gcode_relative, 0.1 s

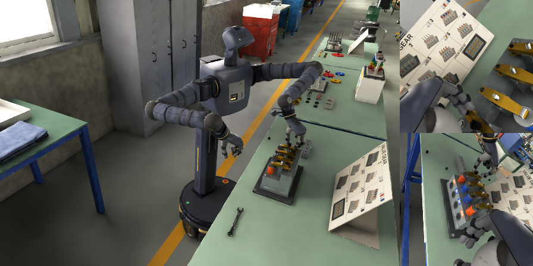R 450 -365 1088, 0 0 -100, 24 97 0, 24, tips 15 27 124, 23 66 126, 7 66 126, -10 40 66, -21 39 59. L 522 14 1029, 0 1 -100, -100 2 0, 31, tips 16 -21 125, 24 -66 125, 7 -67 125, -10 -40 66, -21 -39 60. Base. Camera 1140 -1125 1823, -65 55 -53, 63 77 3

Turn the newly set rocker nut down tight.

T1 G91 G1 X0.0 Y0.0 Z0.0 A0.0 B0.0 C0.0 S23.4
T2 G91 G1 X3.3 Y1.1 Z0.9 A0.0 B0.0 C0.0 S28.7
T2 M100 (thumb) -0.5 -1.6 -0.5
